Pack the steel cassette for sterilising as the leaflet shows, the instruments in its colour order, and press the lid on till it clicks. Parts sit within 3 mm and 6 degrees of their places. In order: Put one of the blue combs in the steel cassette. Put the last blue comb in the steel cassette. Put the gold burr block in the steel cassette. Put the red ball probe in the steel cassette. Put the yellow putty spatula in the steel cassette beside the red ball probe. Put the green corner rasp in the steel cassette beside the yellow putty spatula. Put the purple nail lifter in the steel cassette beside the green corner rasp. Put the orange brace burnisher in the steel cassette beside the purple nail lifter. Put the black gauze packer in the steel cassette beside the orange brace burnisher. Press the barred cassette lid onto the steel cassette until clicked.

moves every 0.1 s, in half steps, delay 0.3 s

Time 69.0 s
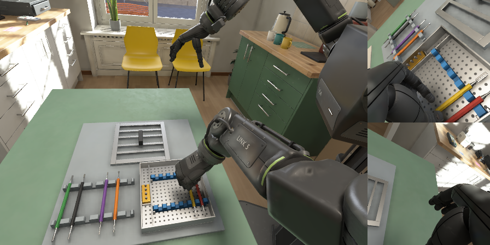C538 R507556402500600500405500532081t513490603i518589604m503590605r489590602l476588586e584488442 L512608326516599502597484521008t512476605i513448605m506462556r492466550l482466545e544534260

L365496472510500507500m500500502l500500501
L365498469511500508500m499500502l500500501e475500531
L364498471511500508500r500501503l501501503
L364496471511500508500
L364496471511500508500
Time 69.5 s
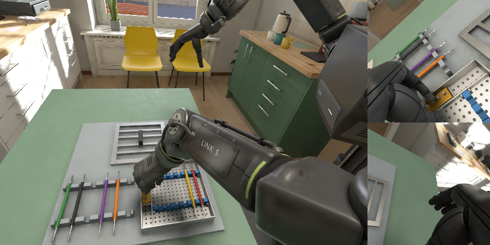C538 R507556401500600500405500532081t513490603i518589604m503590605r489590602l476588586e584488442 L486606321513599509597485520007t512475605i513447605m506464561r492466553l481466547e543532262

L364498471510500510500l500500501
L368500472510498510500
L381510476509498508500
L404526482507498507500
L439544488504500507500
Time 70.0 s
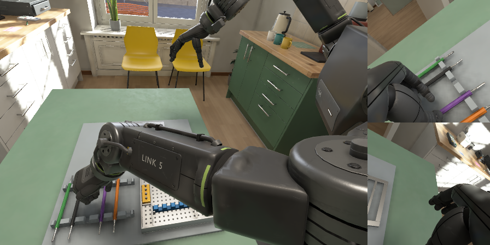C538 R507556401500600500405500532081t513490603i518589604m503590605r489590602l476588586e584488442 L457605315510598517598487518007t512475605i513447606m505464562r492467556l482467550e535534271

L473554493
L494544497
L503524500
hold
hold
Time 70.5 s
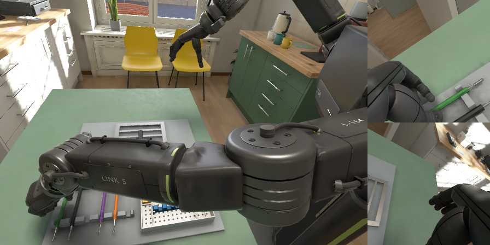C538 R507556402500600500405500532081t513490603i518589604m503590605r489590602l476588586e584488442 L438611311507597522598489518007t512475605i513447606m505464562r492467556l482467550e529545287

hold
hold
hold
hold
L506496503
hold
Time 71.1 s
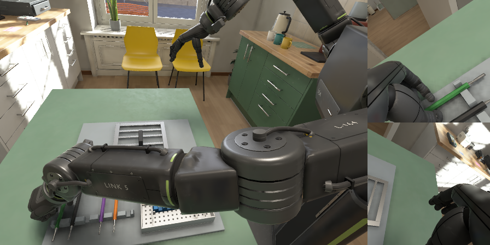C538 R507556401500600500405500532081t513490603i518589604m503590605r489590602l476588586e584488442 L438615311506597522598490518007t512475605i513447606m505464562r492467556l482467550e529548289

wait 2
Lt500497500i500503500
Lt500494500i500505500
Li500506500
Lt500495500i501506500
Lt500495500i501506500
Lt501497499i501504499
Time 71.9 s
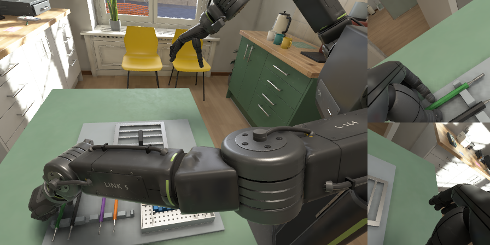C538 R507556401500600500405500532081t513490603i518589604m503590605r489590602l476588586e584488442 L438615311506597522598490518004t512472605i513449606m505464562r492467556l482467550e529547289

Lt501492497i501508496m501500498r500500498l500500498
Li501508496m501500497
L504494501t500489497i501510497r500500497l501500498
L506472500m500500497l501499498
L510450501t501491497m500500497r500500498e497466486
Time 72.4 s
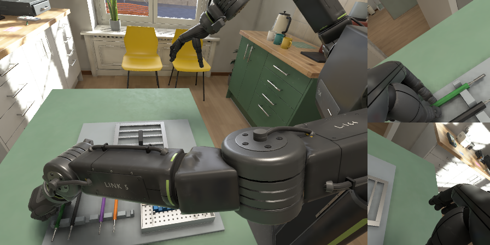C538 R507556401500600500405500532081t513490603i518589604m503590605r489590602l476588586e584488442 L438615311506597522598490518000t513469605i514453606m505463562r492467555l482467550e529547289

L533442507500498500500t501491497r500500498l500500498
L562448513500498497500m500500497r500500498l500500498
L596466518
L622482524501498496500m500500498r500499498
L635492528501496496500
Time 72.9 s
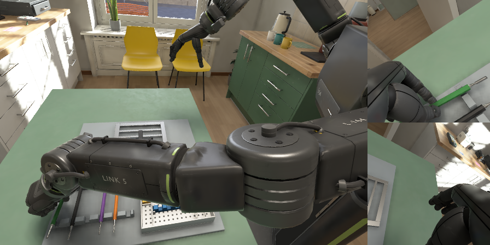C538 R507556401500600500405500532081t513490603i518589604m503590605r489590602l476588586e584488442 L439609312505597522598491518000t512468605i513453606m506463557r492467552l483466546e529542285

L639496529501496496500
L639498529501496496500e544486440
L639498529501498496500m500499499r499499499l500499499
L640498531501498493500
L640498531501498493500
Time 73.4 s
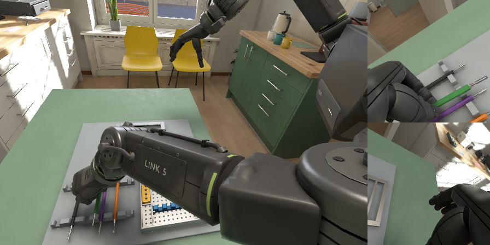C538 R507556401500600500405500532081t513490603i518589604m503590605r489590602l476588586e584488442 L459605315506597522597489520000t512468605i513453606m506463555r492466550l482466545e539534267

L639498529501496493500
L635500528
L616510524e518506481
L591518519501498496500
L557516511
